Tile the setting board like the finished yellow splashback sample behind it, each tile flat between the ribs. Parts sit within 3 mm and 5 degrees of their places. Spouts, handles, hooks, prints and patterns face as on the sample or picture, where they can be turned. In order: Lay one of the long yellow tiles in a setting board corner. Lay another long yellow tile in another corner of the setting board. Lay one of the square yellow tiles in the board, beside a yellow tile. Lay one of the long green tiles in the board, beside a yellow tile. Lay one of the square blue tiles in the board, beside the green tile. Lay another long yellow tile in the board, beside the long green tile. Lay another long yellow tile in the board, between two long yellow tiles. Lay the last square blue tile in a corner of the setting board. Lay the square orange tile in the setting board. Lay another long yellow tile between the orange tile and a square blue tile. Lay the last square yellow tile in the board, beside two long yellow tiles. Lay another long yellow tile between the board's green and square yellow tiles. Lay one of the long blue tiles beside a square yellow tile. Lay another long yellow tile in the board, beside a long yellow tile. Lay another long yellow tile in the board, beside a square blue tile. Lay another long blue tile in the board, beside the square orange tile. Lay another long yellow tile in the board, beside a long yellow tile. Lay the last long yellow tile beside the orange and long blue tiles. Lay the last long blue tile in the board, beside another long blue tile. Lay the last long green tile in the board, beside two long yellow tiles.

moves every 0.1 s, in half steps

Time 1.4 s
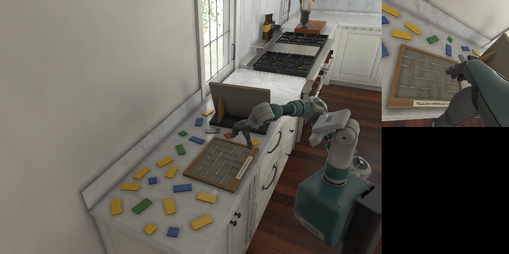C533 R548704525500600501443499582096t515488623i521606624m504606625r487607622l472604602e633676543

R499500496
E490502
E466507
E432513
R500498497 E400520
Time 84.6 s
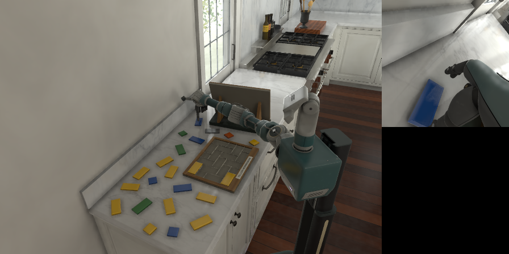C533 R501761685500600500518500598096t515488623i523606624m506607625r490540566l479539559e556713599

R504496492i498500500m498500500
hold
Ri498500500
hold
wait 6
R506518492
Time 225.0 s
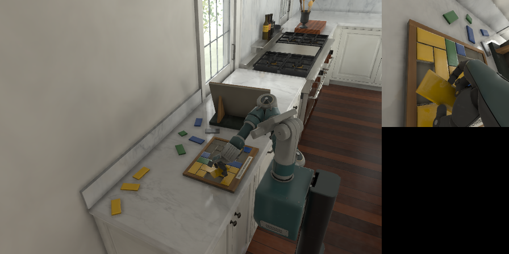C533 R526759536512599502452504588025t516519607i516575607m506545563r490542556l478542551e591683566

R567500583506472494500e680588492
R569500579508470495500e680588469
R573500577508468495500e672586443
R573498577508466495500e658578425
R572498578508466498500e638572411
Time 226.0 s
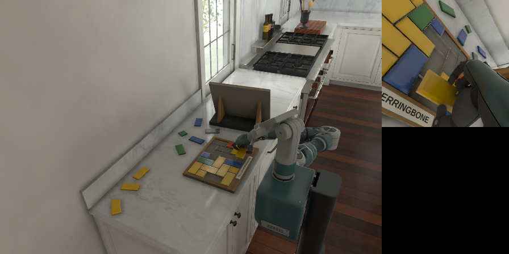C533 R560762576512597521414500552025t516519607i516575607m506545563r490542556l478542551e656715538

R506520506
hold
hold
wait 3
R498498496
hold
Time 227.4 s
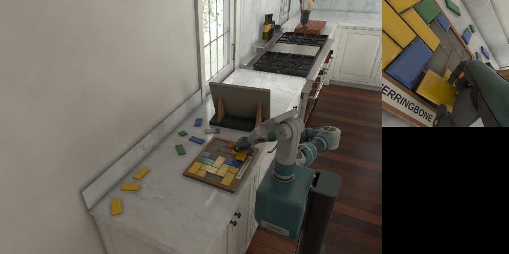C533 R560767577513597522413501549025t516519607i516575607m506545563r490542556l478542551e656714538

R497518498e496486507
R498512496
R497506493
hold
hold
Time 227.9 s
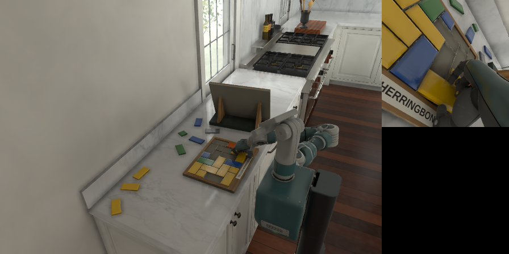C533 R559770576514596522413501549025t516519607i516575607m506545563r490542556l478542551e655712539

hold
Rt500507498i501492498
Rt499500500i500499500
R500496496t499499500i500501500
R500494496t499498501i500502500
R499492497t499498501i500502500
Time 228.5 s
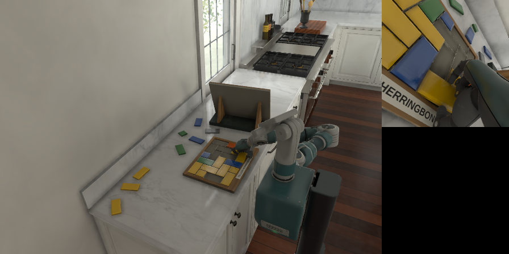C533 R559769576514596522413501549028t516517608i516577608m506545563r490542556l478542551e655712539

R499488497t500497502i500502501
R499480497t500497502i499503503m500499505r500498503l500499501
R497472501i499502502m500499506r500498506l501498505
R489464507500504500500m500500506r500500505l500498504
R478458517500508500500t500499500m500500506r500500503l501499506
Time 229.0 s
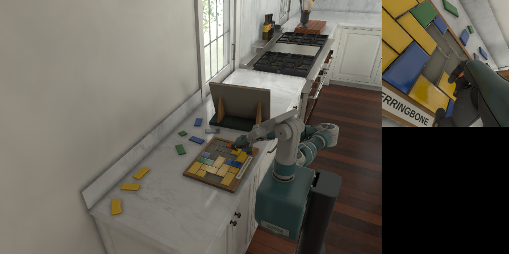C533 R558763577514596522414501551033t515514610i515580610m506544569r490541561l478540555e654712540

R466468529500512500500m500500505r500500502
R459482536500514500500r500500502l501499503
R464492532502512501500m500500502r500500502
R475496522502510501500r500500502l500500501
R488498509r500500502
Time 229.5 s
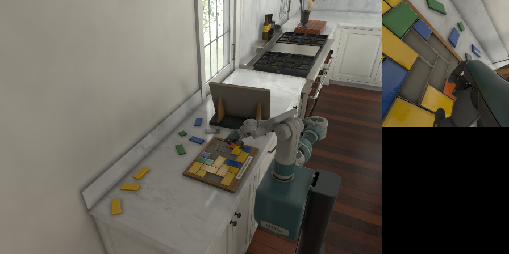C533 R550759586516596521420500560033t515513610i515580610m506544574r490541565l479539559e645708550

hold
hold
hold
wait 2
R502498497
hold
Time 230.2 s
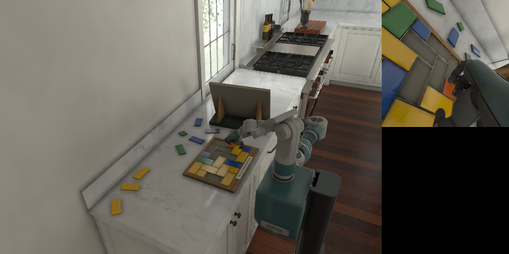C533 R550759585516596521420500560033t515513610i515580610m506544574r490541565l479539559e644707550

hold
hold
B500498504
B498494515
B497488532
B495481548
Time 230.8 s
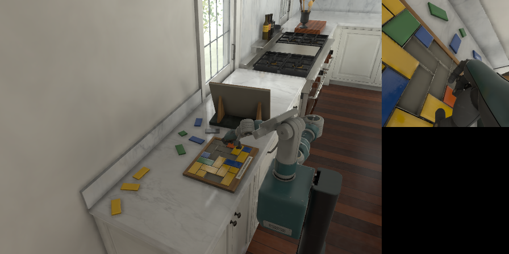C533 R543759585514596522416500555033t515513610i515580610m506544574r490541566l479539559e641708554

B495476560
B494473567
R500500497 B494472570
B494473568
B495476562
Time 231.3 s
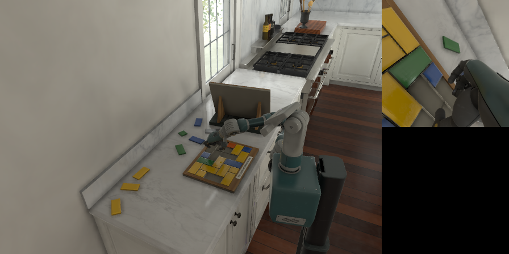C533 R518759583509597525405500532033t515513610i515580610m506544574r490541566l479539559e621707576

B496481552
B496486538
B498492521
B498497509
B497496513
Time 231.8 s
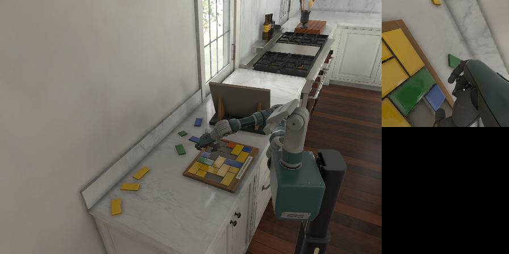C533 R508759579506596526403500523033t515513610i515580610m506544574r490541566l479539559e609707584

B492491529
B488485547
B485480559
B484477567
B483477570
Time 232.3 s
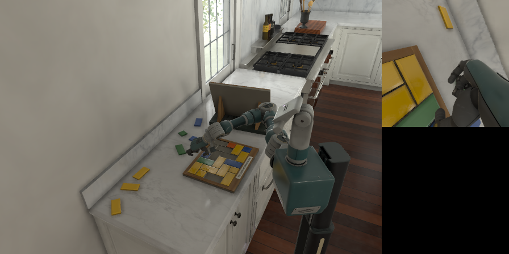C533 R494759568501597526400500503033t515513610i515580610m506544574r490541566l479539559e594708592

B484478568
B485480561
B488483550
B491488536
B496494520
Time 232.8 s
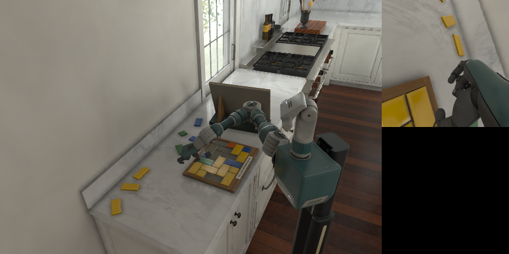C533 R483759555496596526401500484033t515513610i515580610m506544574r490541566l479539559e575707598

hold
hold
hold
hold
hold
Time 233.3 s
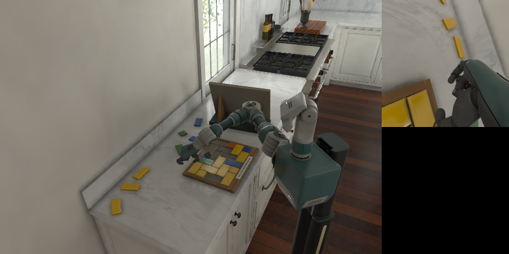C533 R482759554496596526401500484033t515513610i515580610m506544574r490541566l479539559e573707598

hold
hold
R485498499498506500500
R465498500496512499500
R441498503494518499500
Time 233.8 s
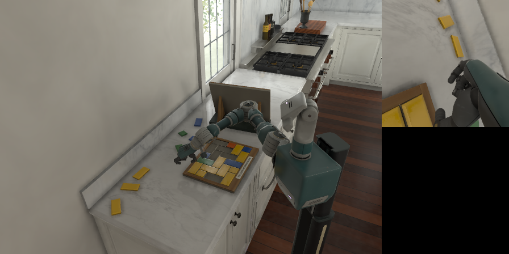C533 R477759555498597524401501490033t515513610i515580610m506544574r490541566l479539559e570706597

R423498505492524500500
R411498504490530500500
R403496506488532501500
R399496507488534503500
R401496506489534505500
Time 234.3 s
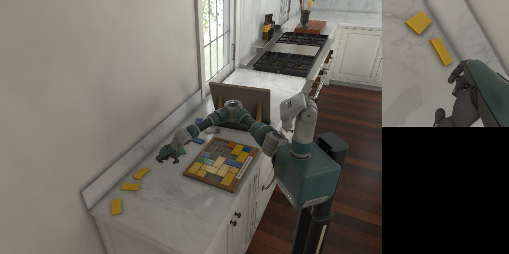C533 R452759557503599514402501518033t515513610i515580610m506544574r490541566l479539559e548700590

R401496506491534504500e419474451
R401496508489534505500e418480445
R399494509489534507500e420486438
R403502508489532505500
R411504506491530506500
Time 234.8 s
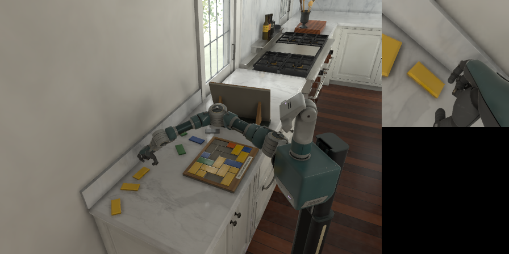C533 R425760559503600503411501547033t515513610i515580610m506544574r490541566l479539559e526696574

R425512505493526506500
R451522503497518505500
R478528503499510504500
R494518501
hold
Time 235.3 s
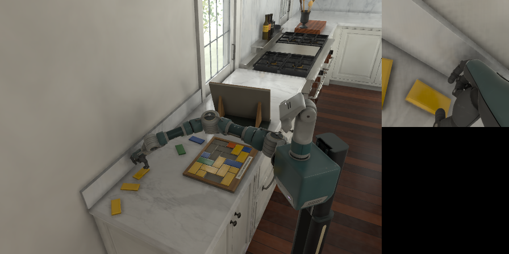C533 R415765559500600500417500556033t515513610i515580610m506544574r490541566l479539559e516699564

hold
hold
hold
R503526495
R505550493
R506554490500498500500
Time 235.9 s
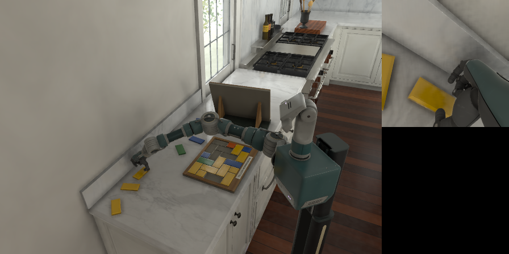C533 R415770559500600500417500556033t515513610i515580610m506544574r490541566l479539559e516701563

R505540493
R505526495
R505514497
R504504499
hold
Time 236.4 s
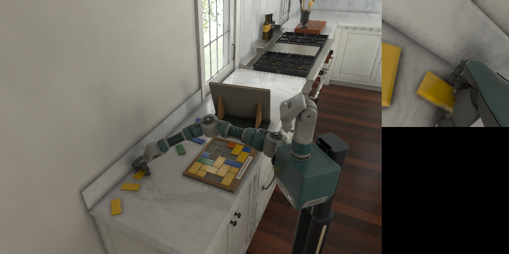C533 R415776558499600500417500555033t515514609i515580610m506544574r490541566l479539559e515704562

hold
Rt501505497i501495498
hold
Rt501505498
Rt500498501i501496500
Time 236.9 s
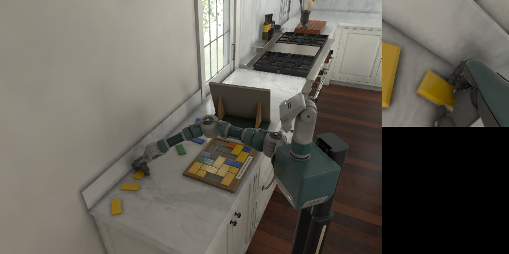C533 R415777558500600500417500556027t516518607i516576608m506544574r490541566l479539559e515704562

Rt500505499i501495499m500500499l500500499
Rt501511497i502490497m500500497r500500497l500500497
Rt501516496i502487495
Rm500500497r500500497l501501497
R504488499t501515496i502486495m500500497r499500497l501501498
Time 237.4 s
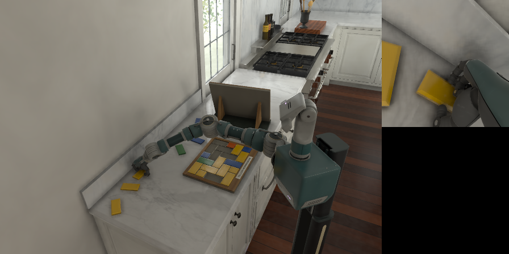C533 R415777558500600500417500555025t516519607i517575607m506544571r491541562l479540556e515704562

R504472499m500500497l501501498
R508450498m500500497r500500497l500500498
R514430499
R534426505502500500500m500500497r500501497l500500498
R560438513503498497500
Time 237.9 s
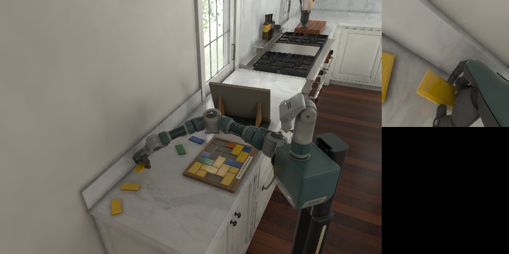C533 R420763559500600501417499555025t516519607i517575607m506544566r490541558l479540553e519698567

R585460520505498497500m500500497r500501498l500501498
R596480523505498495500
R600494524505498495500
R601500522505498495500m500501499r499501499l500501499
R601500522505500495500
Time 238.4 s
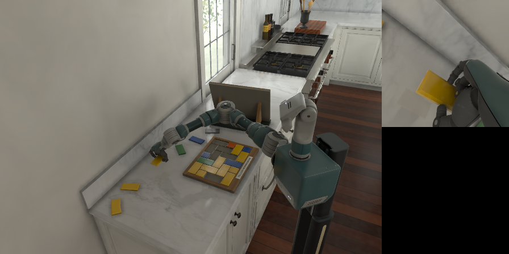C533 R445759566503600506416499554025t516519607i517575607m506544563r490542556l478542551e538698584

R602500524505500495500
R602500524507498494500
R602500524507498494500
R602500524505498495500
R602502524505498495500
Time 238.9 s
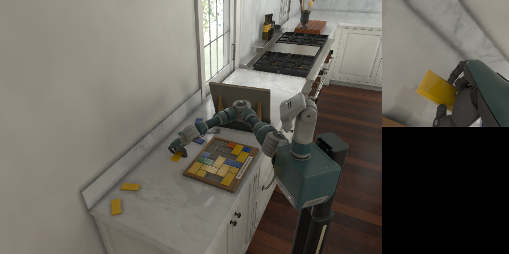C533 R471759572506599511415500553025t517519607i517575607m506545563r490542556l478542551e560703595

R602500524507498494500e590530518
R601500522507498494500
R599500520505498497500
R600502524505500495500
R602500524505500495500e603528495
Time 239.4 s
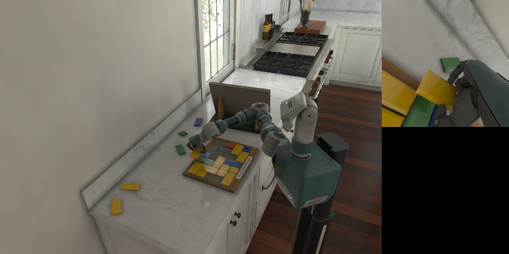C533 R498759579510598516415500552025t517519607i517575607m506545563r490542556l478542551e585711598

R599500522507498494500e608526490
R595504521e604522480
R586510519505500497500e597514476
R565520514505500497500e575508479
R537528508e544502486
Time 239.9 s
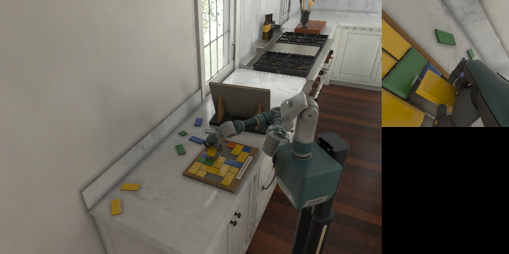C533 R520762584512597521414500551025t517519607i517575607m506545563r490542556l478542551e611716593

R515526503e521502493
R504512499
hold
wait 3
R498500498
R495500497
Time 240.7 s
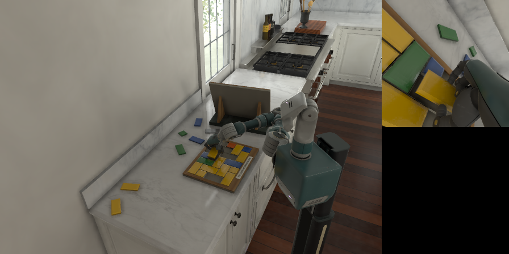C533 R521765585512597521414500551025t517519607i517575607m506545563r490542556l478542551e614716592

R497498497
hold
hold
hold
R504510499500498500500
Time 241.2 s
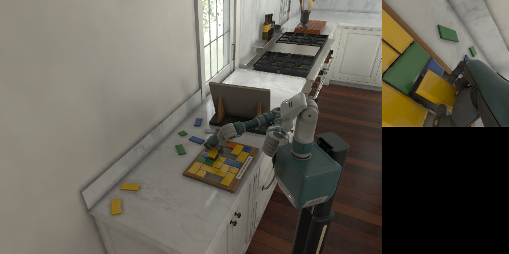C533 R520765585512597521414500551025t517519607i517575607m506545563r490542556l478542551e613716593

R506522499498496498500
R506522499
R502518498
R499512496
R497506495
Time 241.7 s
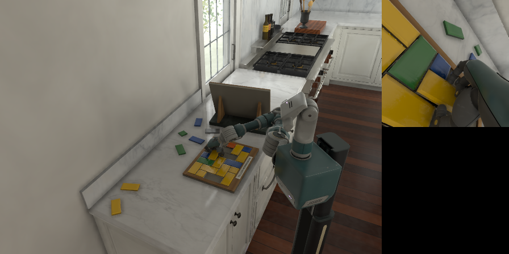C533 R521770585513597520413501550025t517519607i517575607m506545563r490542556l478542551e614715592

hold
R499500496
hold
hold
Rt501511497i501489497
R500498498t500504499i500496499
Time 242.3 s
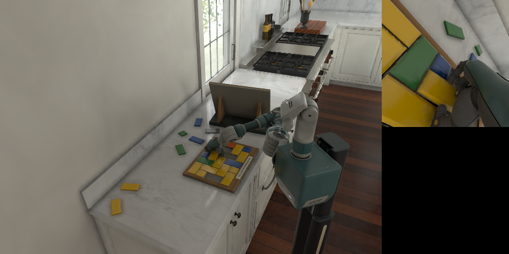C533 R521770584513597520413501550026t516519607i516575608m506545563r490542556l478542551e614715592

R500496498t500499500i500501500e502508498
R500494498t499499500
R500492498t498498501i500502500
R500488498t499497501i500502500
R500476498t500496502i499503502m500500502r500499501l500499501
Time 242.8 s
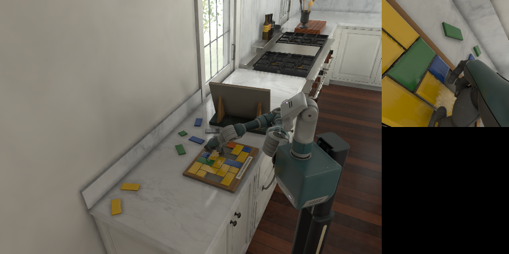C533 R521768584513597520413501550030t515516608i516578608m506545563r490542556l478542551e614716592

R498464500500504500500m500499505r501497503
R492456508498514502500m500500506r500499506l500499504e487504505
R486458520498524502500m500500506r500499505l501497505e473506508
R480472529497530503500m500500506l501498506e465504510
R477488532497536503500r500500502e458502512
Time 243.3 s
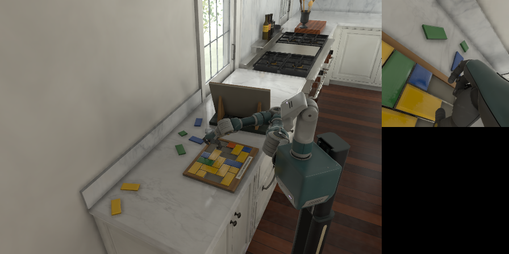C533 R518759590514598515424500565033t516514609i515580610m506544572r490540562l478539557e609716594

R477498534497538503500r500500502l500501503
R479500534497538503500r500500502l501500502
R479500534497538505500r500500502
R479498532497538505500r500500502e459498507
R479498532499538504500m500500501e461500507
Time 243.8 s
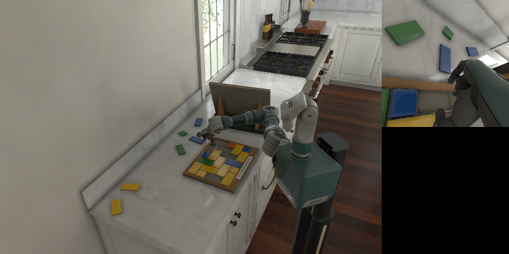C533 R512759599514599507452501588033t516514609i515580610m506544574r490540565l479539560e598715596

R479498534499538504500e458498505
R479498534499538504500
R479498534499536504500
R479498534499536504500
R479500534499538506500
